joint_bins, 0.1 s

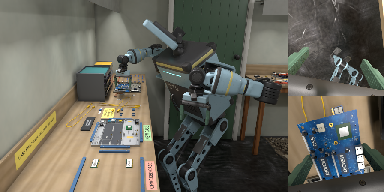R joints 100 124 -78 127 95 -79 -53, 224 -556 94, 0 -1 -100, 84 -54 1, 103. L joints 137 90 -93 135 -80 100 -106, 333 389 153, 0 0 -100, 47 -88 0, 110. Torso joints 365. Base. Camera 1121 1215 591, -50 -82 -28, -85 52 1

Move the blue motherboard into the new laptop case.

127 117 133 136 126 125 147 225 128 128 128 128 128 128 128 255 129 128 128 128
